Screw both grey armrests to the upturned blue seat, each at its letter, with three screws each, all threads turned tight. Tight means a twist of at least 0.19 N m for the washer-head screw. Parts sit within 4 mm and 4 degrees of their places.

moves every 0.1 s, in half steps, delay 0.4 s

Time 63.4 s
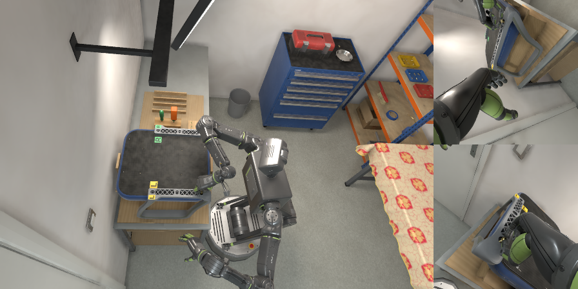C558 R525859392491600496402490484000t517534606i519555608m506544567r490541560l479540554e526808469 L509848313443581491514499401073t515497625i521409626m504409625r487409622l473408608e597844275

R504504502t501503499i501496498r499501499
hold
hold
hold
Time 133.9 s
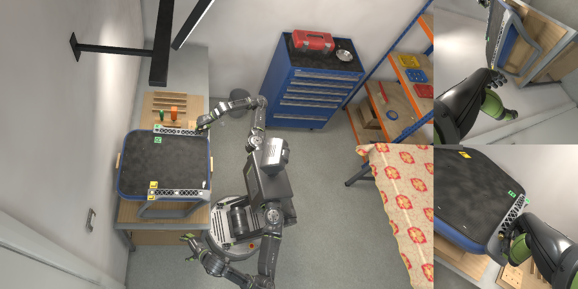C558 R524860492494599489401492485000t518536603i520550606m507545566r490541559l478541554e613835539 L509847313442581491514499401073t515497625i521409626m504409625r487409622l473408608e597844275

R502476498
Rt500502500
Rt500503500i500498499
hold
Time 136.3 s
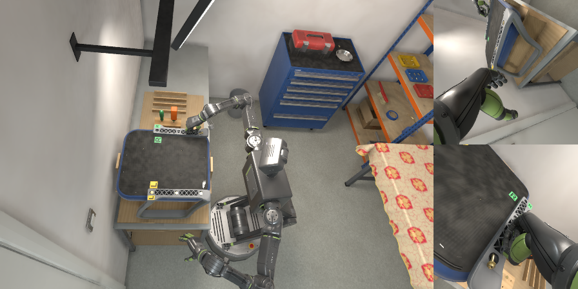C558 R510861491500600500402500481000t517539606i519550607m507543567r490541560l478540555e592833539 L509848313443581491514499401073t515497625i521409626m504409625r487409622l473408608e597844275

hold
hold
hold
hold
R502500500
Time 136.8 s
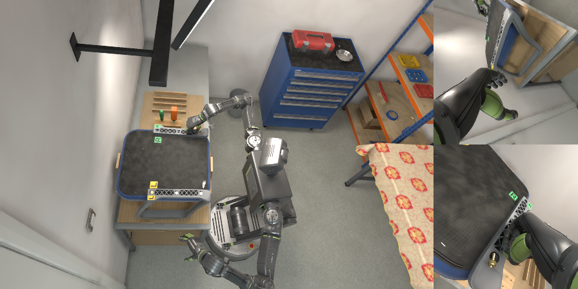C558 R510861491500600500402500481000t517539606i519550607m507543567r490541560l478540555e593833539 L509848313443581491514499401073t515497625i521409626m504409625r487409622l473408608e597844275

R502502500
R502504500
R500504500
R500504502
hold
Ri500498500
Rl501501499
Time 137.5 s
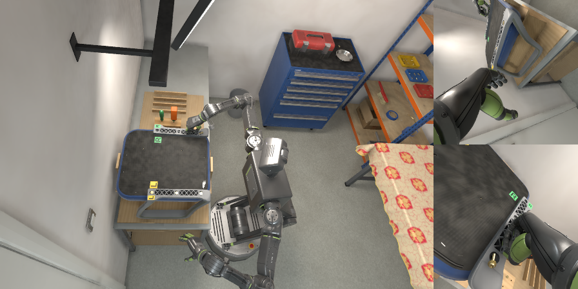C558 R510862491500600500402500481000t517539606i520550606m507543567r490541560l478540555e593833539 L509848313443581491514499401073t515497625i521409626m504409625r487409622l473408608e597844275

R502504502m500501499r500500499
R504504502
R506504503
R506504505
R506504505
R508502505
hold
R504504502
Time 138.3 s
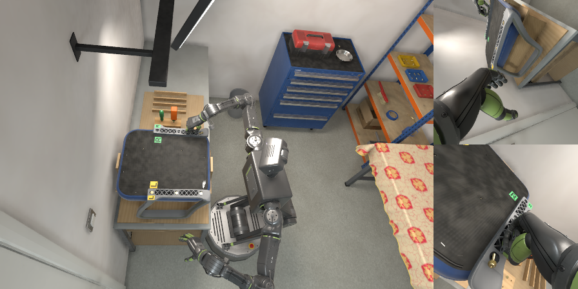C558 R510862491499600500402499481000t517539606i520550606m507544566r490541559l479541554e593833539 L509848313443581491514499401073t515497625i521409626m504409625r487409622l473408608e597844275

hold
hold
R492486501
R476474502i500499500
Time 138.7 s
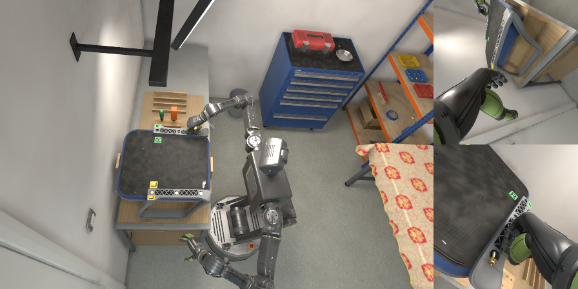C558 R511862492500600500402500481000t517539606i519550607m507544566r490541559l479541554e594833539 L509848313443581491514499401073t515497625i521409626m504409625r487409622l473408608e597844275

R448478499500502500500m500500501r500500501l500500501
R424492499
R410498498500504500500
R404496497500504500500
R404496497502504500500m500500501
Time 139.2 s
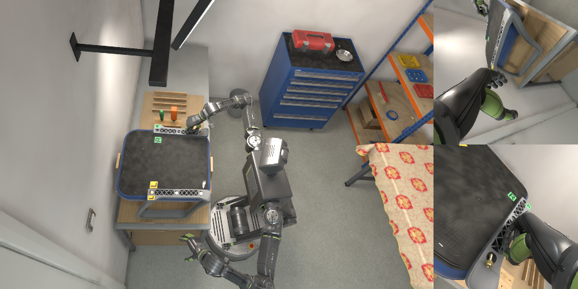C558 R509859492500600500402500481000t517539606i519550607m507544566r490541559l479541554e591833539 L509848313443581491514499401073t515497625i521409626m504409625r487409622l473408608e597844275

R404496499502504500500
R404496499502504502500
R406496500500504502500e427496457 Le500502500
R412496498500504502500
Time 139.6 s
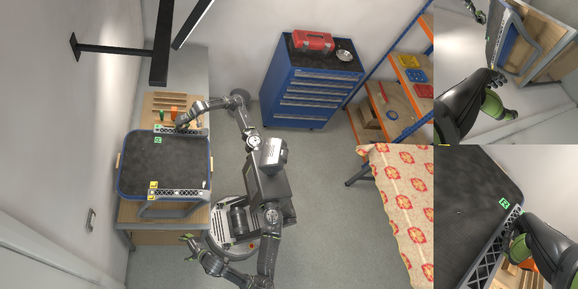C558 R490858492501600500401501483000t517539606i519550607m507544567r490541560l478541555e573835535 L509848313443581491514499401073t515497625i521409626m504409625r487409622l473408608e597844275

R424498499
R448510499502502502500
R472520502
R490516501
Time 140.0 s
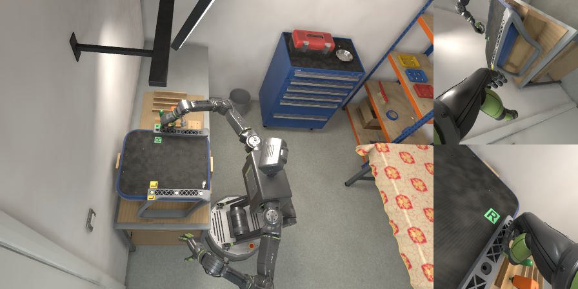C558 R469858492502600500401502486000t517539606i519550607m507544568r490541560l478541555e556835526 L508848313443581491514499401073t515497625i521409626m504409625r487409622l473408608e597844275

hold
Ri501498499
Rm500500499
Rr500500499l501500499
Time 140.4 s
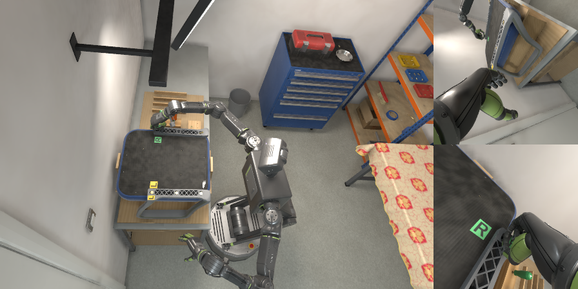C558 R456861491501600500401501487000t517539606i519550607m507544568r490541560l478541555e547836520 L508848313443581491514499401073t515497625i521409626m504409625r487409622l473408608e597844275

hold
Ri500498499
Rm500500499
R504498500
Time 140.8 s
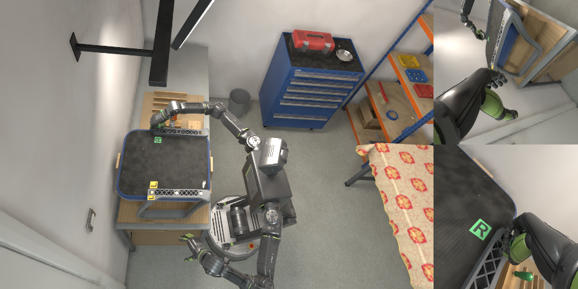C558 R456861492501600500401501487000t517539606i520550607m507544568r490541560l478541555e547836520 L509848313443581491514499401073t515497625i521409626m504409625r487409622l473408608e597844275

hold
R504498500
hold
hold
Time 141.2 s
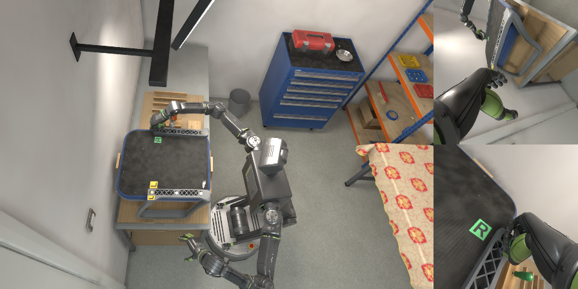C558 R456861491501600500401501487000t517539606i520550607m507544567r490541559l479541554e547836520 L509848313443581491514499401073t515497625i521409626m504409625r487409622l473408608e597844275

hold
hold
hold
R500498500
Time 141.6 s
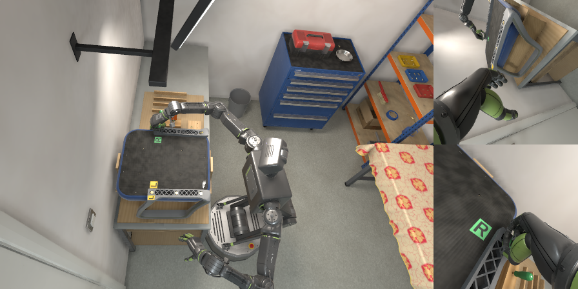C558 R456861492501600500401501487000t517539606i520550607m507544566r490541559l479541554e547836520 L509848313443581491514499401073t515497625i521409626m504409625r487409622l473408608e597844275

R496500500
R496502498
Rt501502499
R502504500
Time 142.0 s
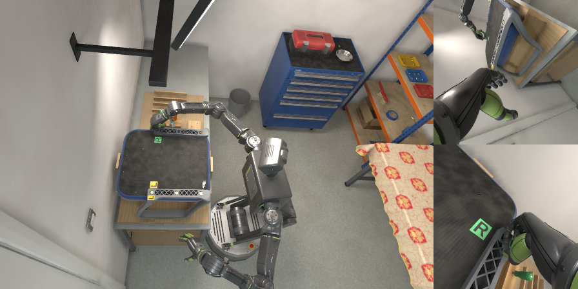C558 R456861492501600500401501487000t517539606i520550607m507544566r490541559l479541554e547836520 L509848313443581491514499401073t515497625i521409626m504409625r487409622l473408608e597844275

hold
hold
hold
R502504502
